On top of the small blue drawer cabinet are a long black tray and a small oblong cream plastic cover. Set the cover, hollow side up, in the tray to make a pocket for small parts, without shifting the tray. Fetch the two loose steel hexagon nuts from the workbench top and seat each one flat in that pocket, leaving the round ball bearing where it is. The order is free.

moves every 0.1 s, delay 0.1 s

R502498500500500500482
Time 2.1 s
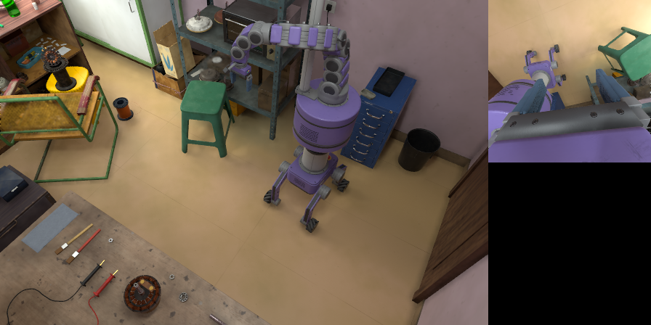C553 R491799605500600501423499563094e543715587

R502495501500498501500
R504491503500495501500
R508483507500491502500
R512476511500487503500
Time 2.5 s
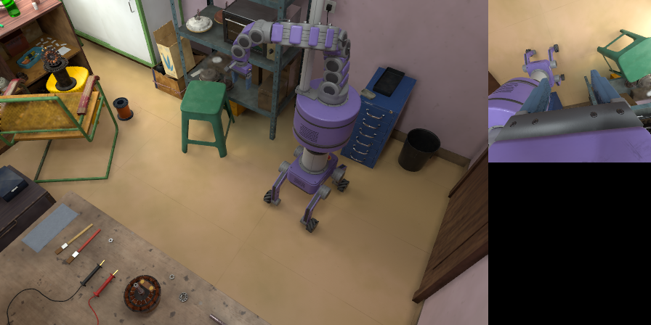C553 R492798605499600501420499561076e544714587

R517467516501485503500
R522458521503485504500
R526454522505486505500
R528453520505488505500
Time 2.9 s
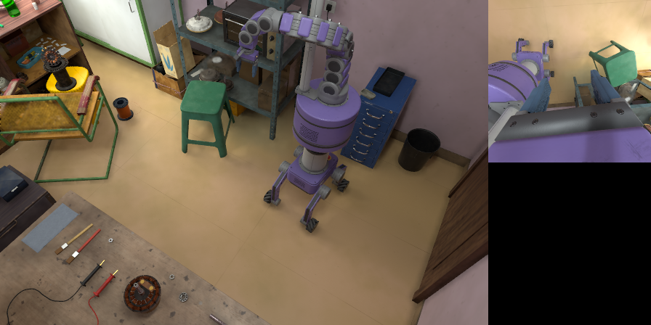C553 R499782613492600502409492540076e553705588

R529452518506491504500
R530452516507493504500
R530452511507494504500
R530451507507495504500
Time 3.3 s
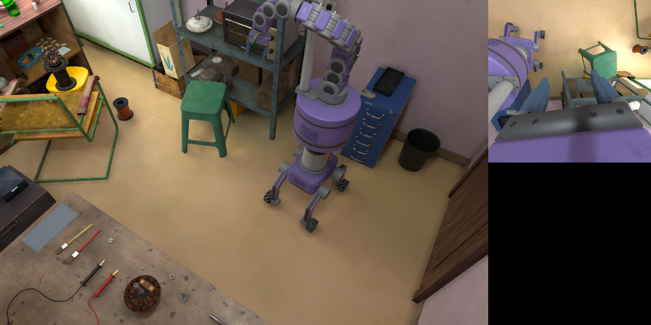C553 R511761621483598509405481526076e569694585

R531451502508497503500
R532451497508498503500
R531453491508498504500e536489480
R531454486508499504500e536491477
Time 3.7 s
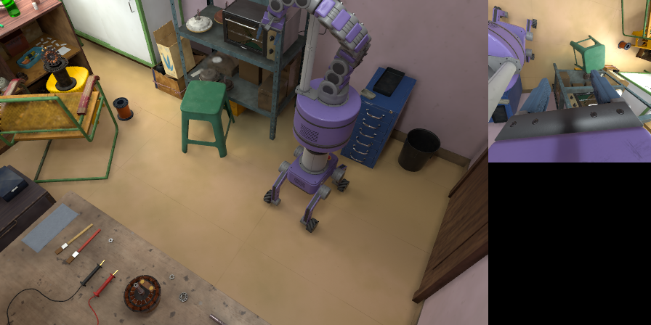C553 R524740621476595519406472519076e585688579

R531456480508499505500e535495474
R530457476508499506500e536498472
R530460473506499506500e536498476
R529462470504498507500
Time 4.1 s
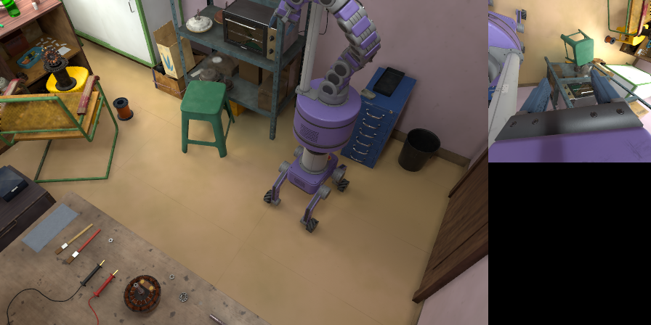C553 R538722612467590529408462513076e602685568

R529462469502496509500
R530462468501495511500
R534464471500494512500
R537466475499493512500
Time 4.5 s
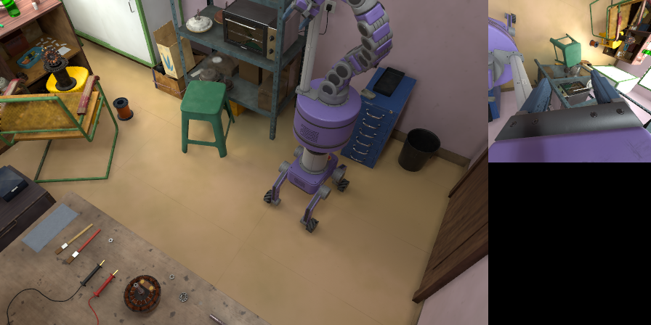C553 R549708600454584530414450506076e620685560

R541469481499493512500e555502500
R545473488500493511500
R550481496503494509500
R552490504507496507500
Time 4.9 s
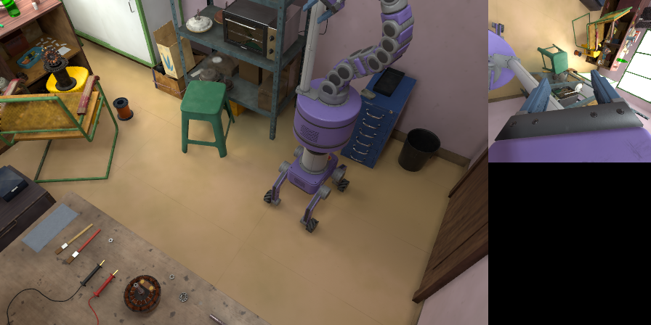C553 R570694591435572523425434496076e644686559

R551499516510499502500e545517501
R548505528511502497500e536514505
R541512537510504493500e525510508
R535519542508505490500e517507510
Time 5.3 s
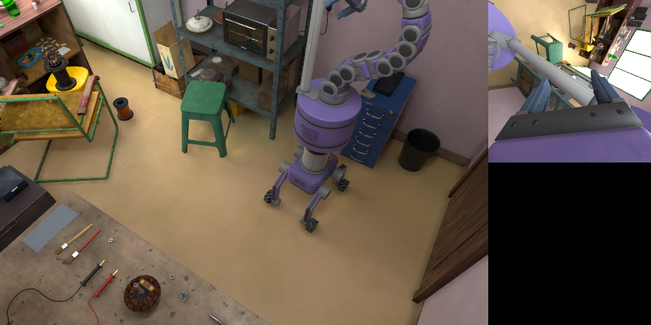C553 R589694598432567530427432487076e664693561

R528528543507505486500e509505510
R522537539506505483500e500505505
R515543532505504481500e492505500
R509547526503504480500e483504497
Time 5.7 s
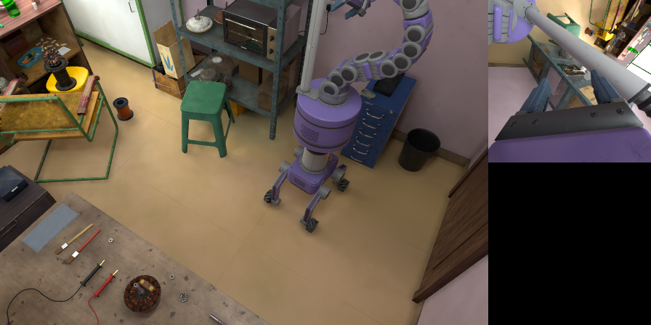C553 R602709617449575542414451485076e669696565

R505548525501503479500
R502547526498503480500
R499546529496503481500
R498545532494503482500e468488525
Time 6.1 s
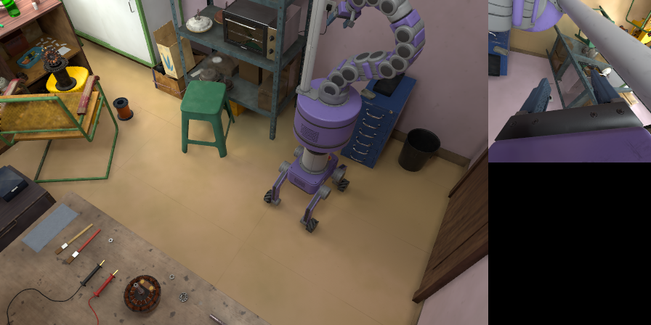C553 R604730628475586544403478488076e660696566

R499545534493505484500e470486535
R499542536493505486500
R501542536491505488500
R502540537491505491500
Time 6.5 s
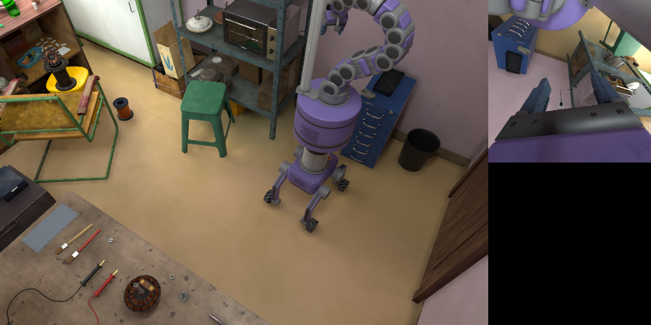C553 R603749643499594535400501495076e646690580

R504540535490502492500
R502538533489499492500e474496558
R501538530487496491500e473498563
R501538527487493490500e471501563
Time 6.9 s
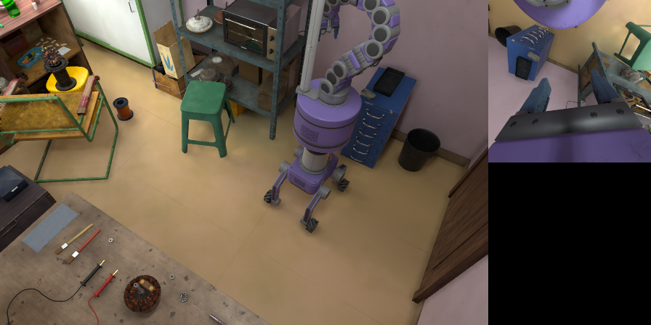C553 R604766659512597518401514495076e633687603

R506537526488492490500e475506559
R516537527489493491500
R526537526490494492500
R533535526491495493500
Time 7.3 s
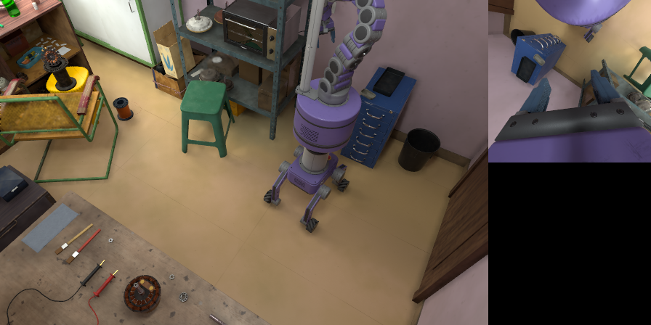C553 R606781669524597504405525482076e622689629

R537533525492495494500
R539533524493495494500
R540533522493494494500
R540533521493494495500e508523544
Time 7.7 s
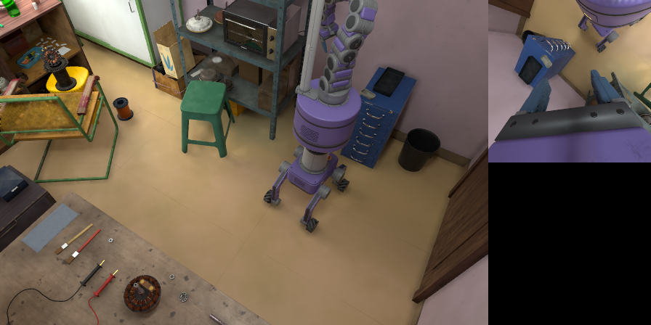C553 R623798683535593492410532470076e620696650

R540533519493494496500
R541534517492494496500
R541535515492493496500
R540536514493492497500
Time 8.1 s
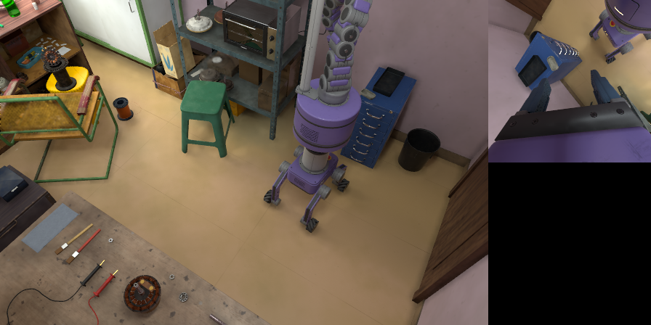C553 R640814692542589483415532457076e624707669

R540537511492492498500
R540538509492492498500
R539539508492491498500e517538532
R538540506492490499500
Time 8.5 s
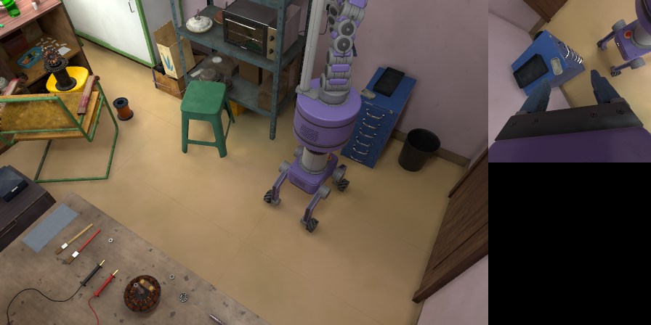C553 R658831698547585477422528444076e629722686

R538541504492490500500
R537541503492490500500
R535543502491489500500
R534544501491489501500
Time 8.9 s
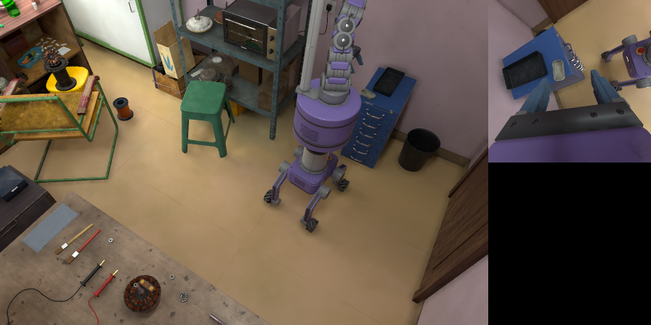C553 R674849700551581472432519430076e638740699

R532541500492491501500
R528536499493492501500
R520529498495493501500
R514520499497496501500
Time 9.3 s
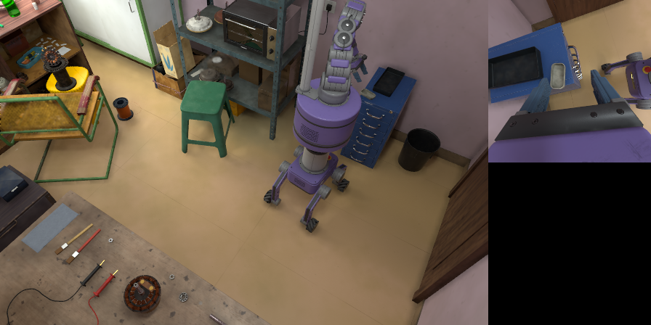C553 R687867701554578468441507420076e646759707

R508510500499498501500
R503503499500499500500
hold
hold
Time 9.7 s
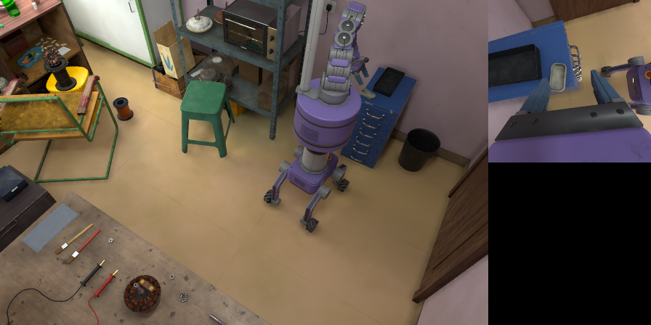C553 R689871702554578467443505418076e648765709

hold
hold
hold
R501498498
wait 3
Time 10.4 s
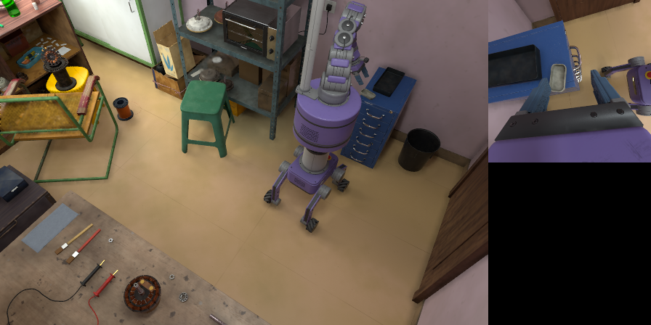C553 R690871701554578468443505418076e648765709

R504504500500501500500
R509510501500503501500
R514518503500505502500
R519523505500507502500
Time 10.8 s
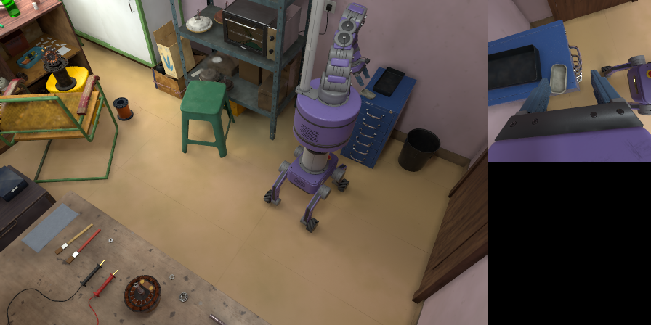C553 R692874702552578465440504420076e650767710

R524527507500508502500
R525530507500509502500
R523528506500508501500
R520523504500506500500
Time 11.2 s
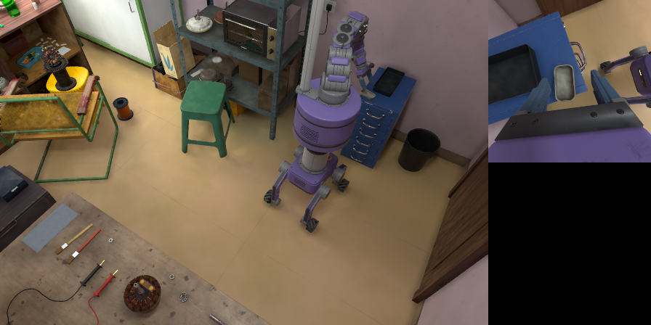C553 R702887705543579457430500429076e659781713

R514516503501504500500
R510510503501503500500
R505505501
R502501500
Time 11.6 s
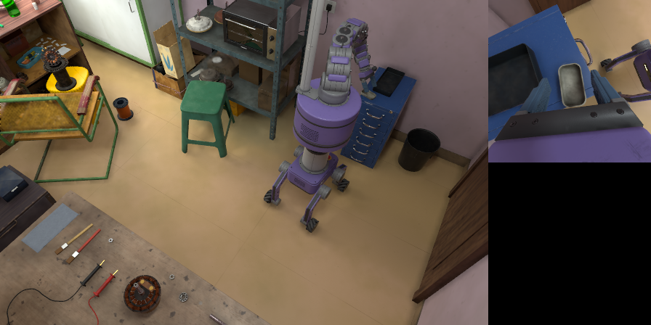C553 R708894707540580454425499433076e662792715

hold
hold
R504498492501499500460
R508498484501499500460
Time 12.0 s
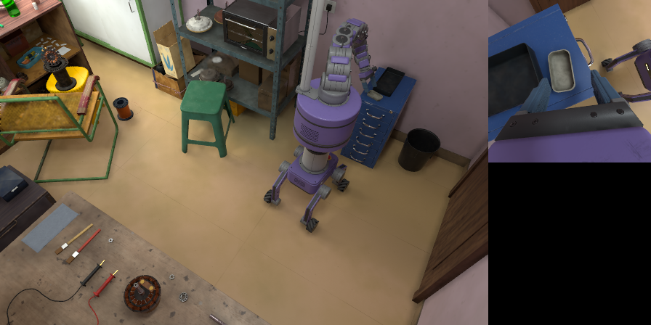C553 R708894707540580455426500433076e662792715

R512503478501499500460
R512509477
R508514485
R503517495
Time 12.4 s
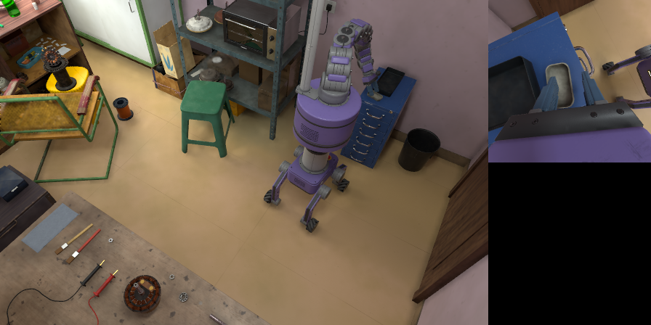C553 R713897698541580456427500432041e667792710

R500516499
R499512499
R500505499
R500501499
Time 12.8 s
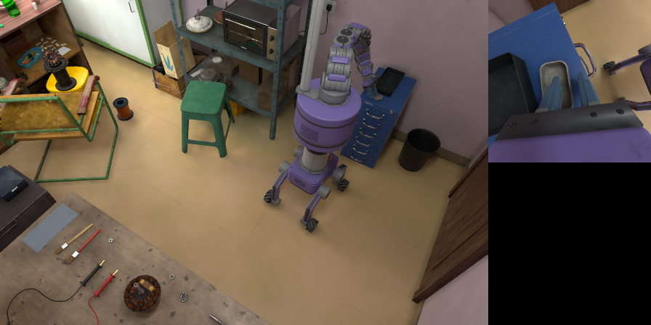C553 R713904698541580456427500432032e667799710

R500499499501499500468
hold
R500498499500500500500
hold
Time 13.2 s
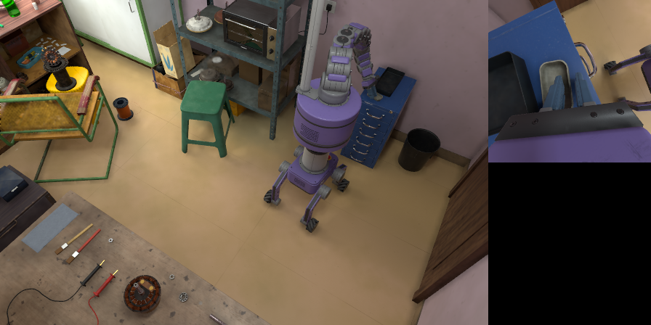C553 R713904698541580457427501431019e667800710

hold
hold
R500497498
R500490499
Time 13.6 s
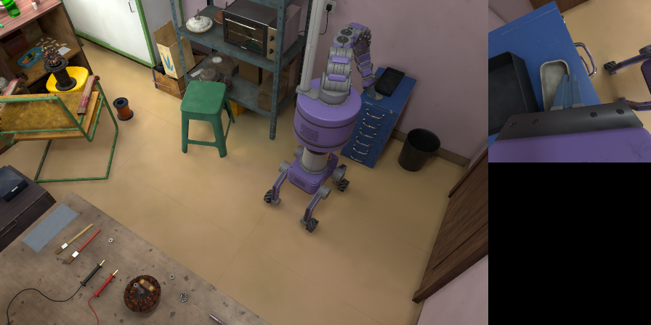C553 R713904698541580457427501432002e667800710

R500481499
R500471499
R500466499e500472494
R501470499
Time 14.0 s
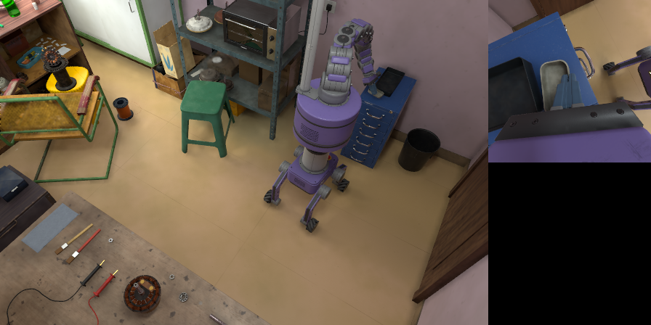C553 R713895698542580457427501431002e668792709

R501479500
R501489499
hold
hold
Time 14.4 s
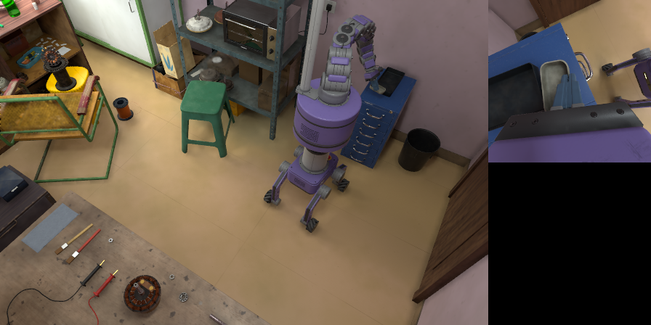C553 R713887698541580457427501432002e669784707

hold
R503499501500497500500
R508499504500494500500
R513499508500490500500
R516500512501487500500
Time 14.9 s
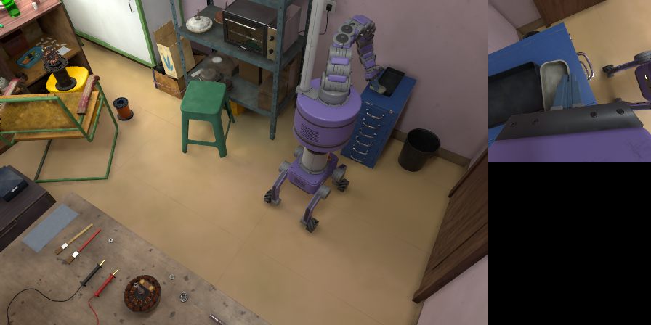C553 R715888699543580458430500429002e669784707

R519501514501485500500
R520501514501483500500
R521500514501483500500
R520500516501483501500
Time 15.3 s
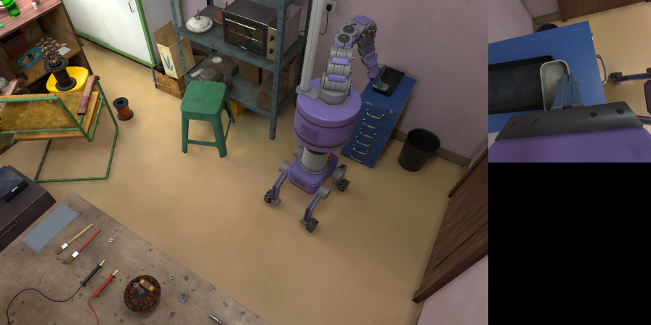C553 R723888705551580468447501415002e671785707

R520500515500483500500
R520500515500483500500
R520501516501482500500
R520501515501482500500
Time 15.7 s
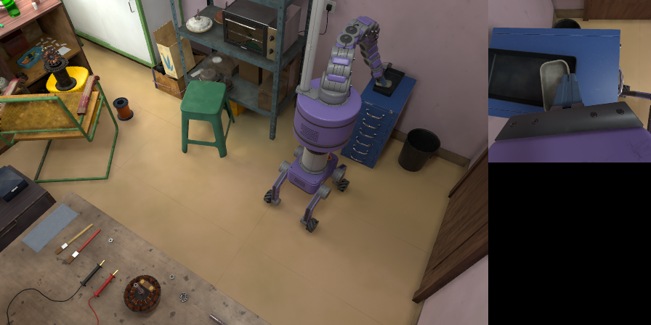C553 R731888712557580480467500406002e675786705

R520500514501483501500
R520500516501483501500
R520500515501483500500
R519500515501483500500
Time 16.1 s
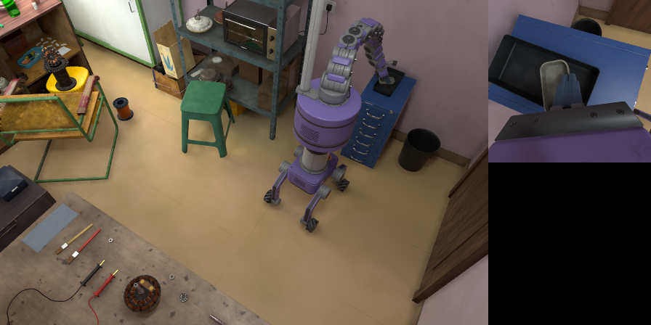C553 R741889720560580497495500400002e681787702

R517500515501484500500
R516499513501486500500
R512498510502490500500
R508497506501493500500
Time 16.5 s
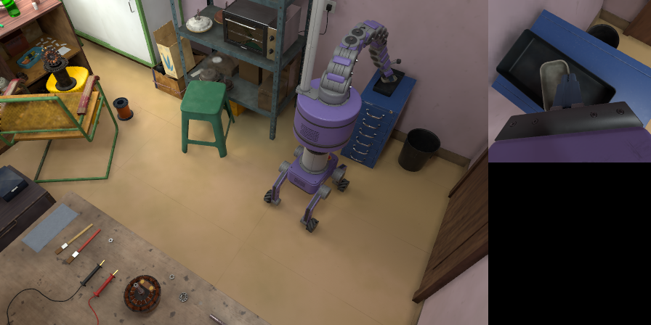C553 R748890727559580510518499402002e686789699

R504497502
R501498500501499500500
hold
hold
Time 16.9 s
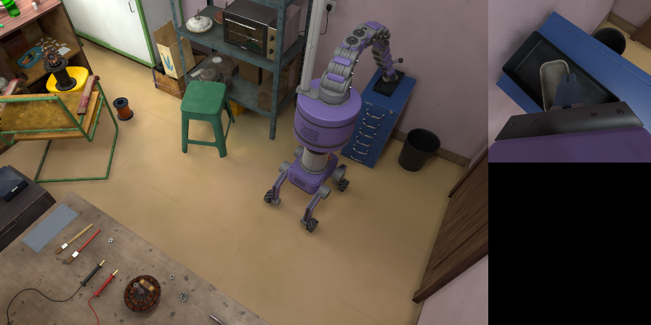C553 R750890729559580515524500403002e688789698

hold
hold
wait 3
R499505499
R499512500
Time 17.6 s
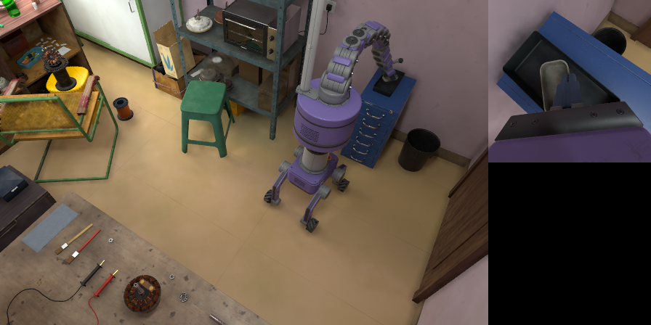C553 R750890729559580515525500403002e688789698

R499518499
R499520498500500500500
R500517498
R500511499
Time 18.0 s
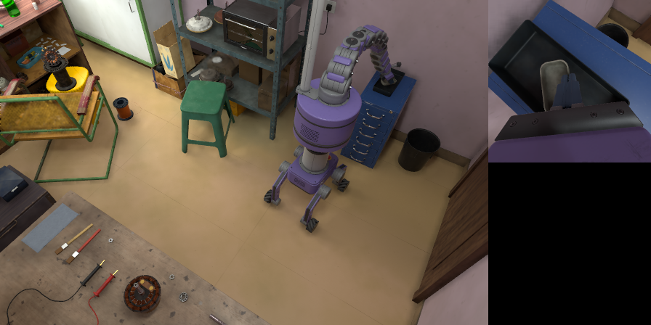C553 R750897729558580514524500403002e688797699

R499508499
R499507499500500500514
R500504498
hold
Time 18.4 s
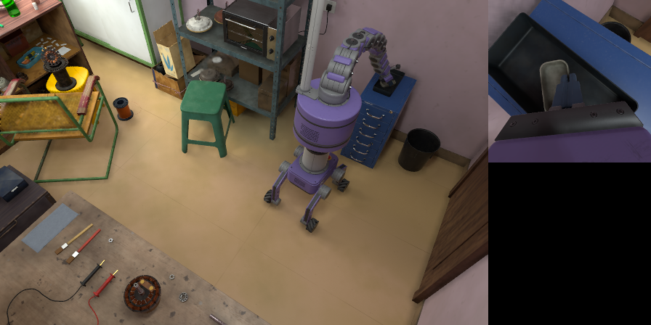C553 R750902729558580515524500403008e688802700

hold
hold
hold
R499489499
R499478499500500500519
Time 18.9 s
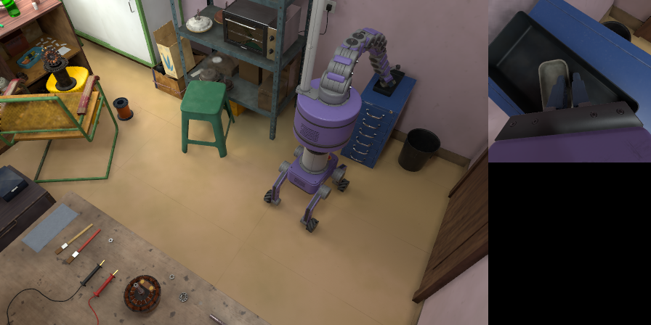C553 R750903729558580515524500403016e688802700

R500466497
R502456494
R504450486500502499500
R505451477500503499500
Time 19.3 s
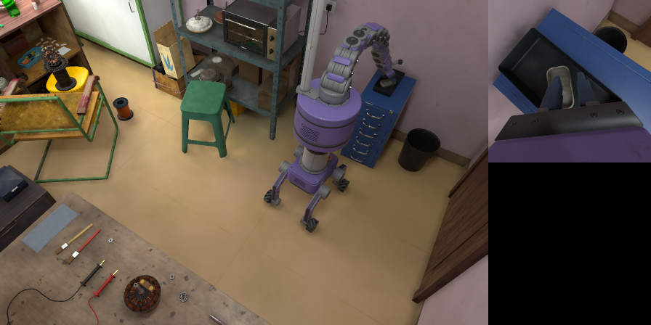C553 R751889728559580515525500403034e689789698

R507451473500504499500e505458474
R507452471500504499500
R506452472500504499500
R508452472499504499500
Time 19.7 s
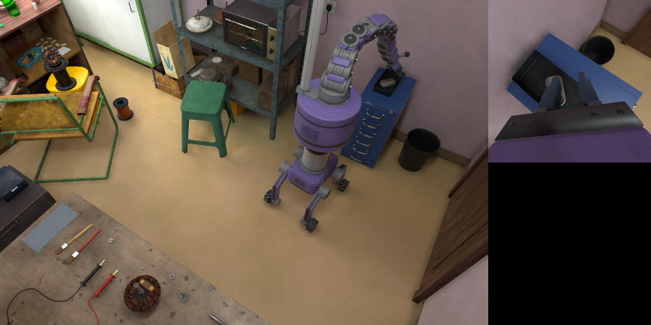C553 R753869718561578513520501402035e691770687

R509451472499504499500
R509452471499504499500
R507452472500504499500
R508451473500504499500
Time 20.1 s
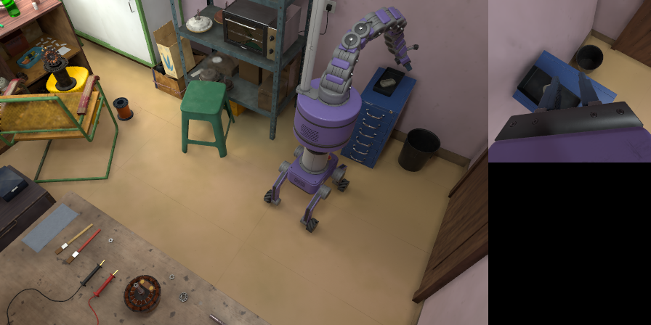C553 R757849706563577509515500401035e693752674

R508452473500504499500
R508452473500504499500e498468470
R507456474499503499500e498473472
R506459478500503499500e497476475
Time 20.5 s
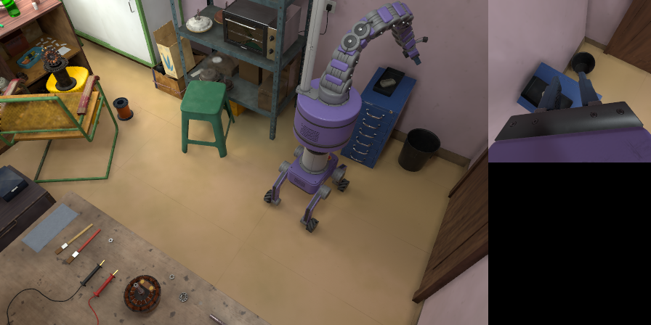C553 R760828695565576506509500400035e693737661

R504470484e498483483
R503480489500502500500e499490490
R502489494e500496496
hold
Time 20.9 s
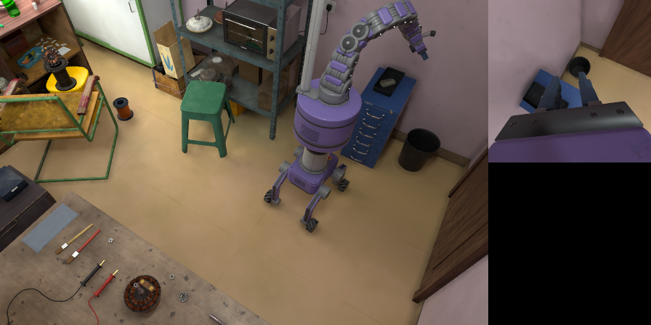C553 R762816688565576505507501400035e691728652

hold
hold
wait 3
R498499500
hold
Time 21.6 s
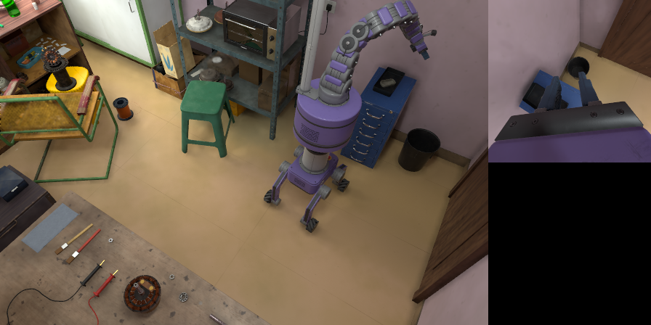C553 R763815687565576504506500400035e691728652

hold
R499498500
hold
B499500499
B497499495
B493497490
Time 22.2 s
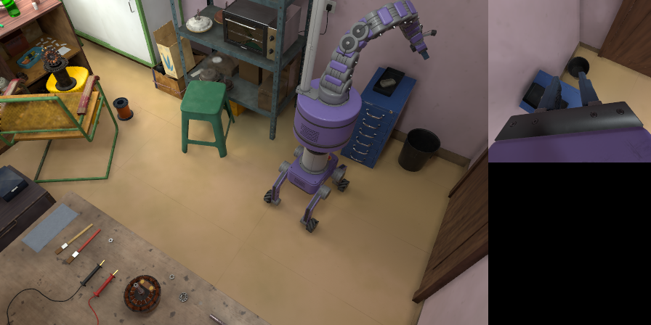C553 R762815687565576504505500400035e691728652

B490495485
B486493479
B482492474
B479491469
